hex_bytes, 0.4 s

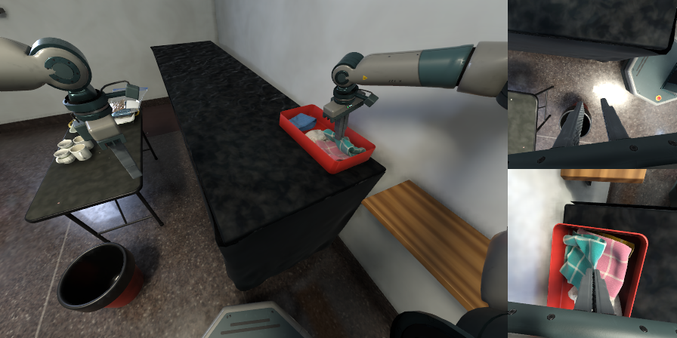R 334 423 589, 27 96 13, -86 30 -41, 3. L -332 361 350, 0 100 0, 65 0 -76, 35. Base. Head -6 46. Camera 523, 0 72 69, 100 0 0

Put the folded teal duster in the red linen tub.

7FD93F8AB7777F8805FFF7FD7FD801800800800BA6800800800800800
